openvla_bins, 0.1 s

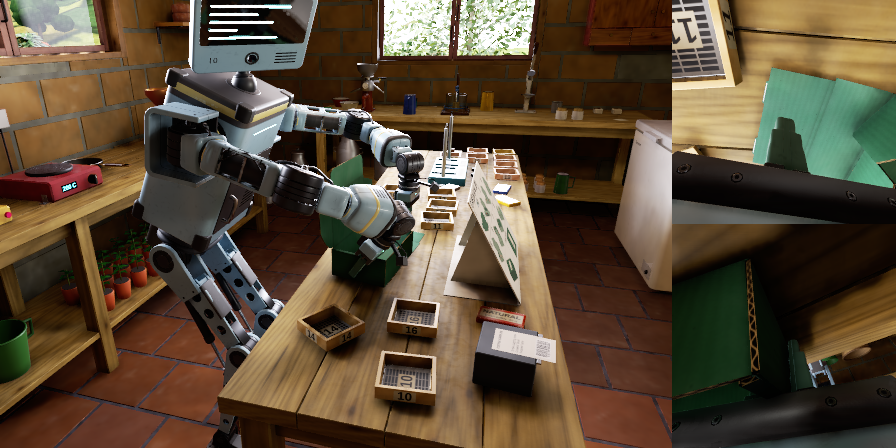R 54 131 1342, -51 70 50, -47 26 -84, 12. L 243 -5 1636, 1 93 37, -43 34 -83, 0. Base. Camera 1406, -2 -93 -37

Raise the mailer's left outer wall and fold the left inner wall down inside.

128 128 128 128 128 128 23 122 133 113 128 128 128 0 128 128 128
